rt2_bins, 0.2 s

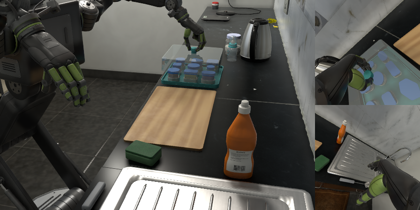R 451 -329 290, 0 0 -100, 100 0 0, 96, tips 15 -12 123, 21 106 124, 4 106 125, -13 107 122, -28 104 102. L 348 594 138, -2 0 -100, -97 -22 2, 21, tips 16 -30 124, 24 -64 124, 6 -68 125, -10 -43 56, -22 -42 51. Base. Camera 997 -847 602, -46 78 -43, 87 50 -1

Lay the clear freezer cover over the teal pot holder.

0 128 128 128 128 128 128 0 128 128 128 128 128 128 128 128 128 128 128 128 128 128 128 128 128 124 128 128 128 237 128 128 128 128 128 128 128 128 128 128 128 128 128 128 128 128 128 128
